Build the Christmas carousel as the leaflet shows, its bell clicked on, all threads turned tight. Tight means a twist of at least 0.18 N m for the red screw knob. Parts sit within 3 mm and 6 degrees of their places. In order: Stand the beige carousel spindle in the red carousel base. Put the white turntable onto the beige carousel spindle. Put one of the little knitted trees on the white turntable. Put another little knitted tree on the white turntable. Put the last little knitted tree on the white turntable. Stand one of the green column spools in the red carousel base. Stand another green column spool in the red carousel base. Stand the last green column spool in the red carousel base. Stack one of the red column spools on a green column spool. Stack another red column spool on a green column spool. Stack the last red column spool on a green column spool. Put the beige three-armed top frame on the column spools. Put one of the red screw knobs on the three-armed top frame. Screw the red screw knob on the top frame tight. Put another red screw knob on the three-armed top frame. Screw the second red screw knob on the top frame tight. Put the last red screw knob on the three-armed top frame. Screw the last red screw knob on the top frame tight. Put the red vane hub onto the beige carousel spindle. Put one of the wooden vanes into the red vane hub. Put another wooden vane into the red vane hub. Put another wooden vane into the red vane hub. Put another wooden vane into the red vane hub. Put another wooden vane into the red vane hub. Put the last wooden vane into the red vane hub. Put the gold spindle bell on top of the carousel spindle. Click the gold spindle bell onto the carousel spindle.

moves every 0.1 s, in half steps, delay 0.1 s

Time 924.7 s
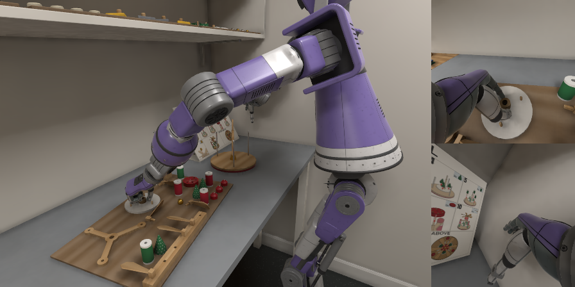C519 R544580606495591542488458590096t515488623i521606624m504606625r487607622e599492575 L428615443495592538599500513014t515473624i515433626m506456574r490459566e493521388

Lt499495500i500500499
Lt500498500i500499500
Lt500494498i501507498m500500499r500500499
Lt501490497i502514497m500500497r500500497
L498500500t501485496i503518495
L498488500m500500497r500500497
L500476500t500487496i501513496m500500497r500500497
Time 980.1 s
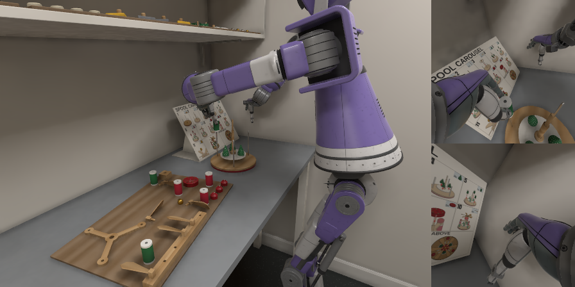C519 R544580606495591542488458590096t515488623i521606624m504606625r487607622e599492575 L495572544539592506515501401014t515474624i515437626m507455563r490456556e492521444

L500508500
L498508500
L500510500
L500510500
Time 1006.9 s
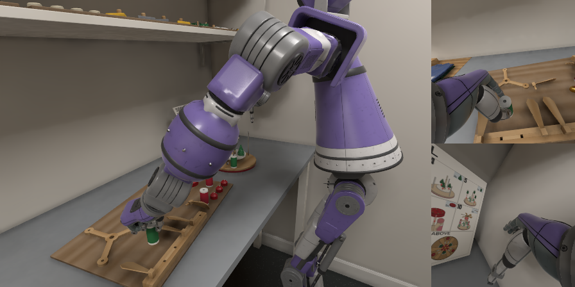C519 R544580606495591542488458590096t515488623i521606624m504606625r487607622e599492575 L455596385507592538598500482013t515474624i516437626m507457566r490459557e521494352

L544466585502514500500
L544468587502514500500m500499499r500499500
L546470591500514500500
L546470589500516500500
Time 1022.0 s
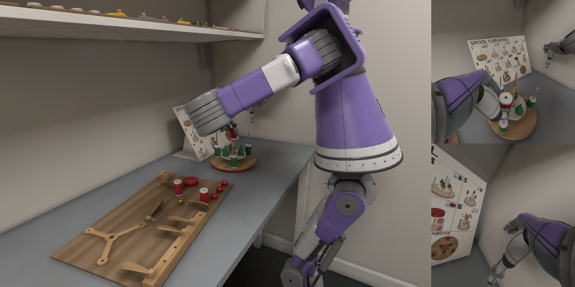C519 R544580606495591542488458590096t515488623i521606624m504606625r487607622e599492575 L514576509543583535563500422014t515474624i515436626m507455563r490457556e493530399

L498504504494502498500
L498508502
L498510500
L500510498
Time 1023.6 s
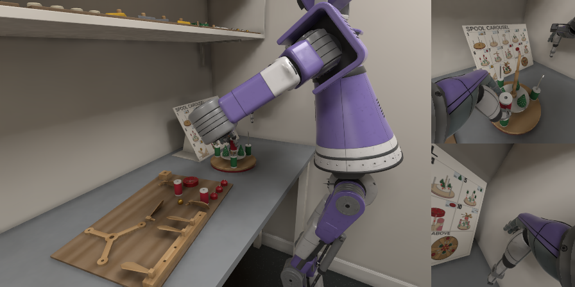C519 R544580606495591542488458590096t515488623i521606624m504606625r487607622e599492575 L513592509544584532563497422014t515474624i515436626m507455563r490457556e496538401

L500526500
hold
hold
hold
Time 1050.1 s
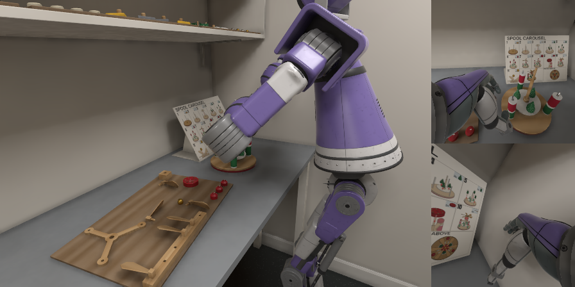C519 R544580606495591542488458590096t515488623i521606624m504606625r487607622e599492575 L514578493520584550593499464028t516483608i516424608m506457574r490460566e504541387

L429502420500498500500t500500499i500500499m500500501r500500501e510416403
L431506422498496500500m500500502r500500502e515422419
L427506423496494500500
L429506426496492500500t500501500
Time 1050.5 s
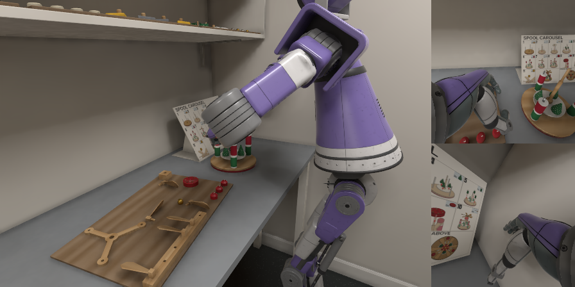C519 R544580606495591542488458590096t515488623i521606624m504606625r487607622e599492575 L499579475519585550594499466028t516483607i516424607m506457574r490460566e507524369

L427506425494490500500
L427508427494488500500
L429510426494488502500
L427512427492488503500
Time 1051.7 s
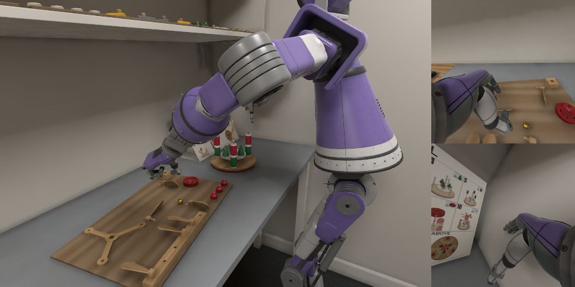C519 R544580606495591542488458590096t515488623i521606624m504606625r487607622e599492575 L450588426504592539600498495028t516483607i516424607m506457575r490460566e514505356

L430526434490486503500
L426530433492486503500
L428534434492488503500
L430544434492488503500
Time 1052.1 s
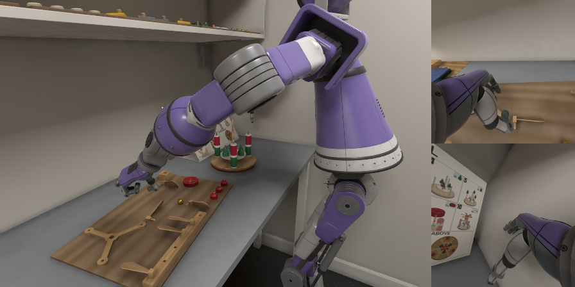C519 R544580606495591542488458590096t515488623i521606624m504606625r487607622e599492575 L434595411500594534600499505028t516483607i516424607m506457575r490460566e512510359

L432550440494490502500e474538534
L441558448494490500500
L445564455494490502500
L466568470
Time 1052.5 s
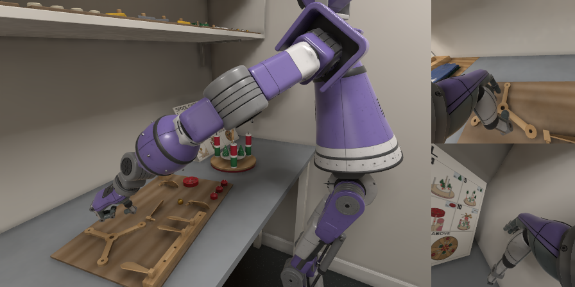C519 R544580606495591542488458590096t515488623i521606624m504606625r487607622e599492575 L421607399497595530599500512028t516483607i516424607m506457575r490460566e506520368

L483556483496496500500
L494534492
hold
L498502498
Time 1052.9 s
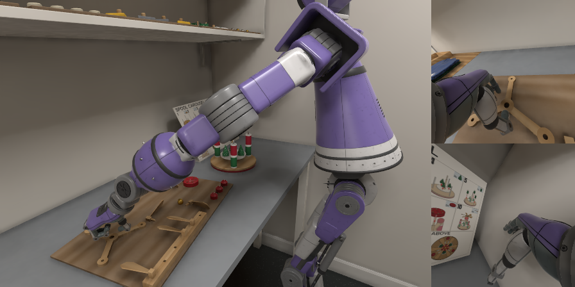C519 R544580606495591542488458590096t515488623i521606624m504606625r487607622e599492575 L419615397496596529599500514028t516483607i516424607m506457575r490460566e504526373

hold
hold
hold
L500504502
L500508502
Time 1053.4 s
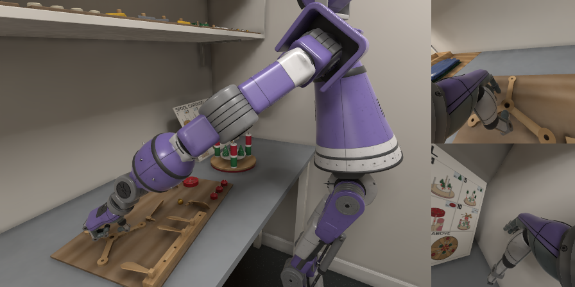C519 R544580606495591542488458590096t515488623i521606624m504606625r487607622e599492575 L419615397496596529599500514028t516483607i516424607m506457575r490460566e504526373

L498512502
L498512502500500502500
L500510502
L500510500
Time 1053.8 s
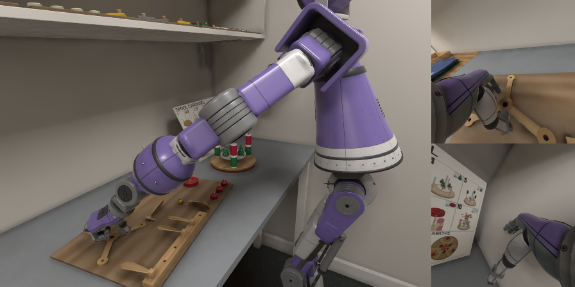C519 R544580606495591542488458590096t515488623i521606624m504606625r487607622e599492575 L419617397495596529599501514028t516483607i516424607m506457575r490460566e504528374

L500510500
L500512500
L498510500
L498510502
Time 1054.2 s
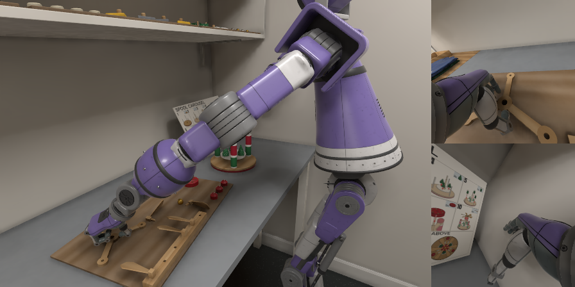C519 R544580606495591542488458590096t515488623i521606624m504606625r487607622e599492575 L419620397495596529599501514028t516483607i516424607m506457575r490460566e504530376

L500510500
L500512500
L500510500
L500510500
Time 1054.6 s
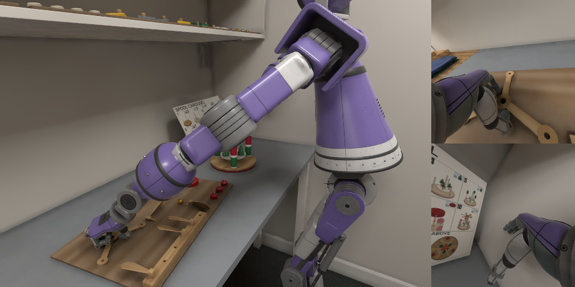C519 R544580606495591542488458590096t515488623i521606624m504606625r487607622e599492575 L418622397495596529599501514028t516483607i516424607m506457575r490460566e504532377

L500500500
hold
hold
hold
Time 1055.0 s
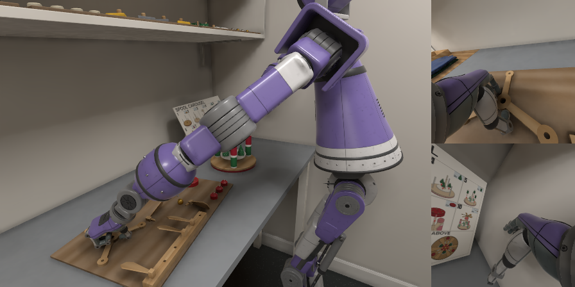C519 R544580606495591542488458590096t515488623i521606624m504606625r487607622e599492575 L418622397496596529599501514028t516483607i516424607m506457575r490460566e504532377

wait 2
Lt500496500i500503501
L500502498t501495500i501505501
hold
L500500500t500497500i500505500
L500492502i500505500
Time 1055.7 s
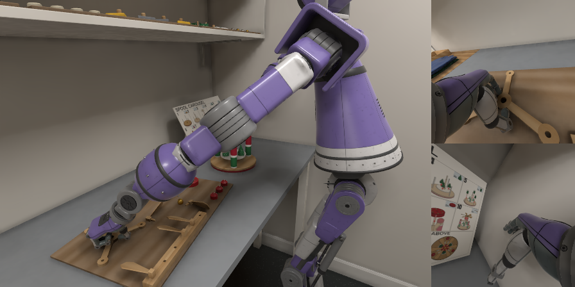C519 R544580606495591542488458590096t515488623i521606624m504606625r487607622e599492575 L419622397495596529599501514022t517479607i517428608m506457575r490460566e504532377

L500484502i501505500
L500480500t500502499i500501499
L500480500t501497499i501505498m500500498r500500498
L500480500t501493498i501508497m500500497r500500497
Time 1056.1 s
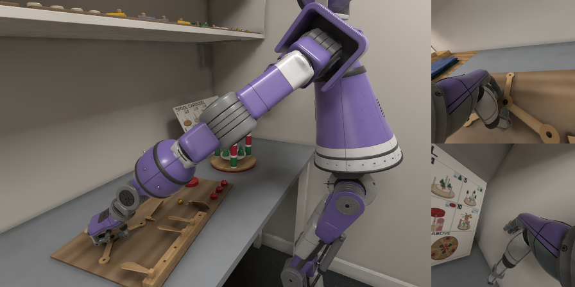C519 R544580606495591542488458590096t515488623i521606624m504606625r487607622e599492575 L419619397495596528599501514019t516478606i517433608m506457575r490460566e504529375

L500482500t500496501i500504501m501500500r500499500
Lt500497501i500503502m500500502r500500502
Lt500498501i500503502r500500502
L502500502t501497500i501505500
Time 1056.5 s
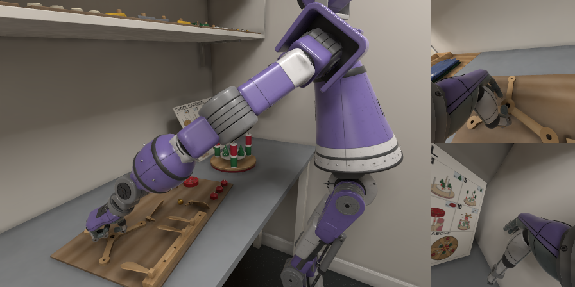C519 R544580606495591542488458590096t515488623i521606624m504606625r487607622e599492575 L418616397495596528599501514010t517472607i518438608m506457574r490460566e504527374

Lt501496500i501506500
Lt500495500i501506500
Li501505500
Lt499496500i500505500
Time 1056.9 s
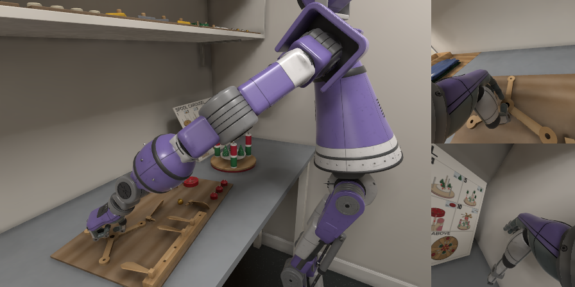C519 R544580606495591542488458590096t515488623i521606624m504606625r487607622e599492575 L419616397495596529599501514002t518467607i519445608m506457574r490460566e504527373

Lt500497500
Lt500503500i498490500
Lt500509500i498484500
Lt499515500i498480499
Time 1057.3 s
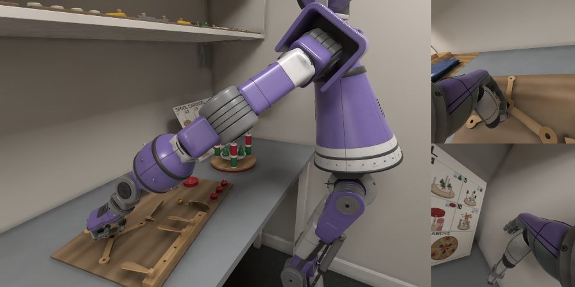C519 R544580606495591542488458590096t515488623i521606624m504606625r487607622e599492575 L419616397495596529599501514002t517466607i518443608m506457575r490460566e504527373

Lt497514500i498484499
Lt498509500
Lt499505500
Lt501502500
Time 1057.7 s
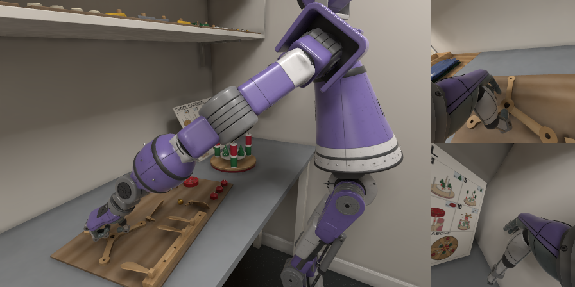C519 R544580606495591542488458590096t515488623i521606624m504606625r487607622e599492575 L419616397495596529599501514026t515481607i516424608m506457575r490460566e504527373

hold
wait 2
L500502500
L500506502500498500500
L500510502502496498500
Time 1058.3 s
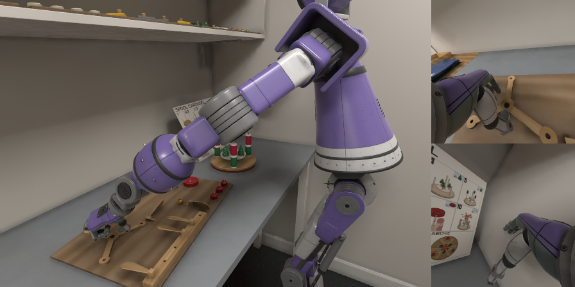C519 R544580606495591542488458590096t515488623i521606624m504606625r487607622e599492575 L419616397495596529599501514028t516483607i516423608m506457575r490460566e504527374

L500510502
L500510504500498500500
L500510502
L500512500500498500500
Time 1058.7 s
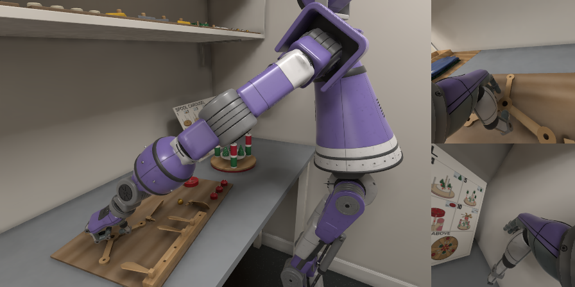C519 R544580606495591542488458590096t515488623i521606624m504606625r487607622e599492575 L419618398495596529599500516028t516483607i516423608m506457575r490460566e504529375

L500512500
L500512500
L498510498
L498510500
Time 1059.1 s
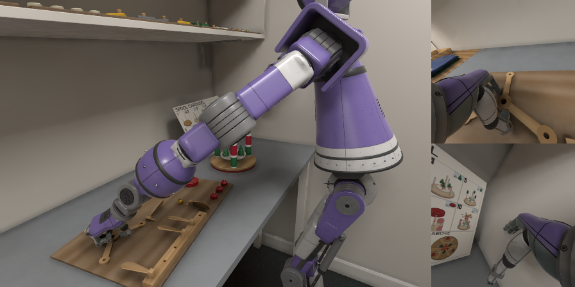C519 R544580606495591542488458590096t515488623i521606624m504606625r487607622e599492575 L419621398495596529599500517028t516483607i516423608m506457575r490460566e504531377

L500510502
L500508500
L500500500
hold
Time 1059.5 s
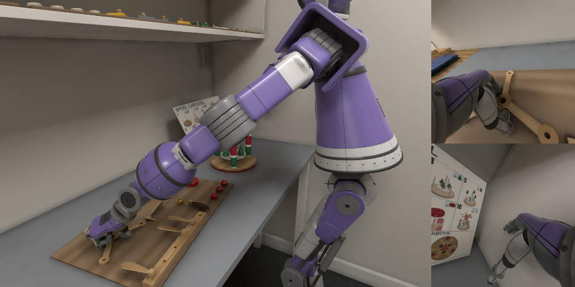C519 R544580606495591542488458590096t515488623i521606624m504606625r487607622e599492575 L419622398495596529599500517028t516483607i516423608m506457575r490460566e504532377

hold
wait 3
Lt500497500i500503500
L500502500t501495500i501505500
hold
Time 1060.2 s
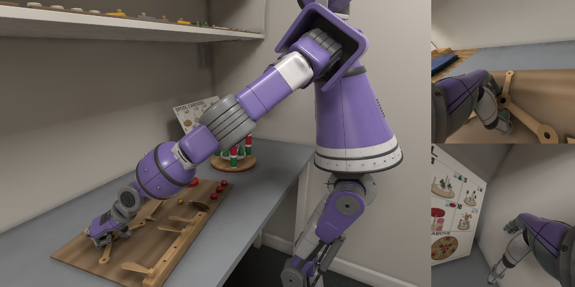C519 R544580606495591542488458590096t515488623i521606624m504606625r487607622e599492575 L419622398495596529599500517025t516481607i516426608m506457575r490460566e504532377

Lt500496500i500505500
Lt500498500i500505500
Li501505500
Lt499502500i500501500
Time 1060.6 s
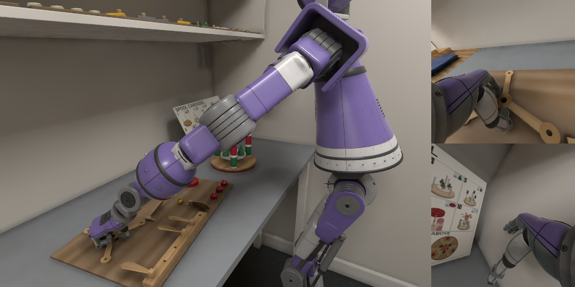C519 R544580606495591542488458590096t515488623i521606624m504606625r487607622e599492575 L419622398495596529599500517019t517478607i517431608m506457575r490460566e504532378

Lt499499499i500503498m500500498r500500498
Lt500497499i501504498m500500497r500500497
L500500500t500496499m500500497r500500497
L500492500t500496499i500504499m500500497r500500497
L500484500t500497499m500500497r500500497
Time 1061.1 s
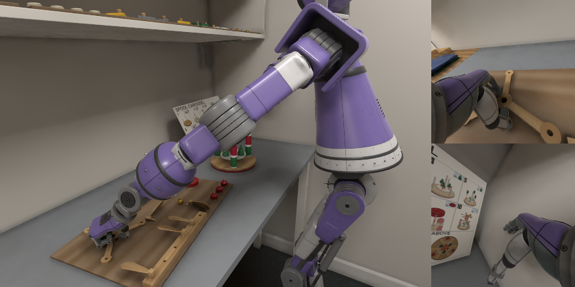C519 R544580606495591542488458590096t515488623i521606624m504606625r487607622e599492575 L419621398495596529599500517018t517477606i517432607m506457571r490460563e504531377

L500480500m500500497r500500497
L500480500t500498499m500500497r500500497
L500480498m500500497r500499498
L500482500
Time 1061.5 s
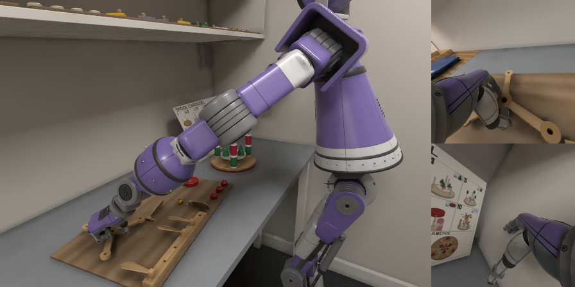C519 R544580606495591542488458590096t515488623i521606624m504606625r487607622e599492575 L419617398495596529599500517018t517477607i517432607m506456567r490459559e504528374

L500488500
hold
hold
L509482513500506500500
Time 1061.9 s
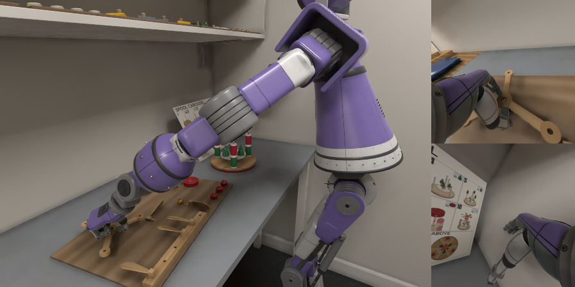C519 R544580606495591542488458590096t515488623i521606624m504606625r487607622e599492575 L419616398495596529599500517018t517477607i517432607m506456566r490459559e504527373

L520462529500512500500
L535452546500518500500m500499499r500499499
L546452561500522500500t500497498i501505499m500499498
L553452571500528500500t500496498i501506498r500499498
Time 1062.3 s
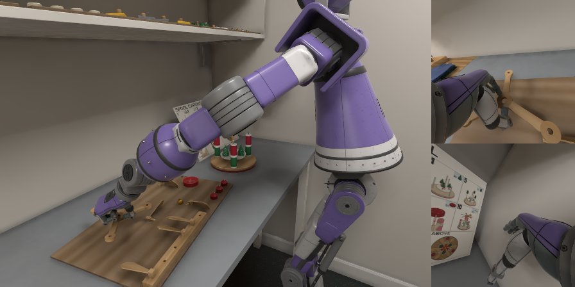C519 R544580606495591542488458590096t515488623i521606624m504606625r487607622e599492575 L425606407498596529600501504018t517477607i517432607m506456565r490458558e507520367

L555454575500532498500t500495498i501507498m500499498
L555454577502536498500t500494498i501508498
L553458575502538498500i501509497
L551462573500536498500r499499499
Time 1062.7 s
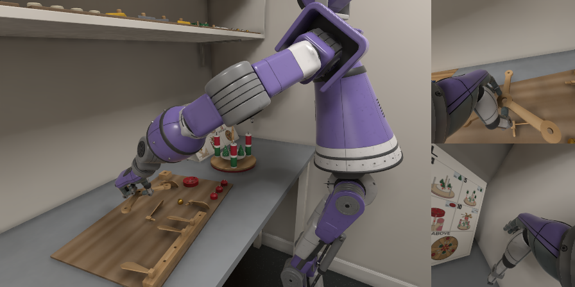C519 R544580606495591542488458590096t515488623i521606624m504606625r487607622e599492575 L437596423506596528598500478019t517476607i517432608m506455563r490458557e509514363

L549464571500536500500t500493497
L549466569502538500500t500495497i501507497m500500499
L546468565502538498500t500494497i501508497
L544470563500536498500t500493497
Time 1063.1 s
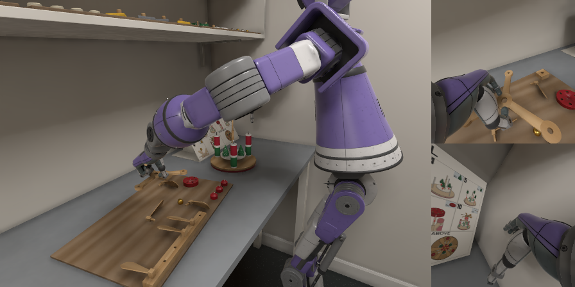C519 R544580606495591542488458590096t515488623i521606624m504606625r487607622e599492575 L448589438514596525588500452019t518476607i517432608m506455563r489457556e508513363

L544472563500536500500
L544472563500536500500t499495497i501507497e485500517
L542472559500536498500t499497498i501505498
L542472561500538498500t499498499i500504499
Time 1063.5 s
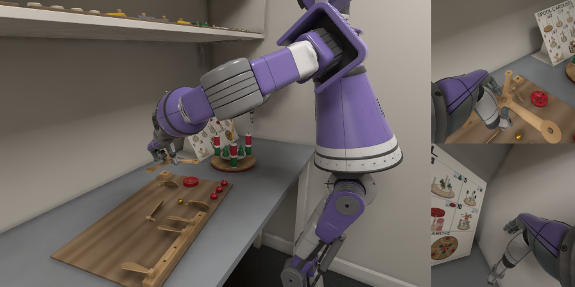C519 R544580606495591542488458590096t515488623i521606624m504606625r487607622e599491575 L457582452520596520572500430019t517476607i517432608m506455562r489457556e505513367

L542476559500536500500i501504499m500501501r501501501
L542474561500536500500m500501502
L542474561500536500500r500501502
L542476559500536498500t500498498
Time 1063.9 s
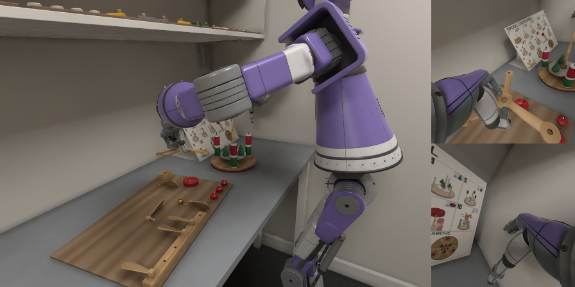C519 R544580606495591542488458590096t515488623i521606624m504606625r487607622e599492575 L467577465525596513550499413018t517476607i517431608m506456564r490458557e501516373

L542476561500536498500
L542476561500536500500
L542478561500536500500e473508552
L544478561500536498500
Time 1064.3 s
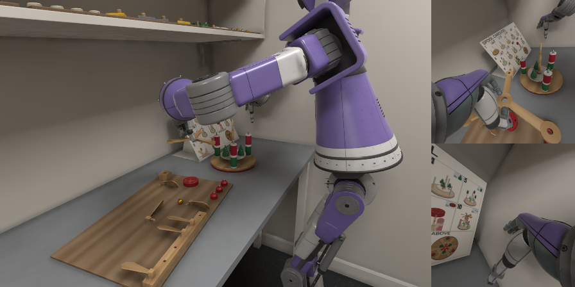C519 R544580606495591542488458590096t515488623i521606624m504606625r487607622e599492575 L476572478528596506524499403018t517476607i517431608m506456564r489458558e495519384

L544478565500536500500
L546478565500534500500
L548478567500534500500
L549480569500534500500
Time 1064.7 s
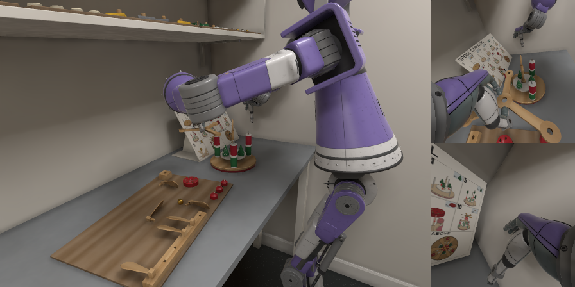C519 R544580606495591542488458590096t515488623i521606624m504606625r487607622e599492575 L486567493529596498497499400018t517476607i517431608m506456564r489458558e490521399

L551480573500536500500
L555480575500536500500e488496593
L557482579500536500500e494492599
L559484580500534500500i501505498
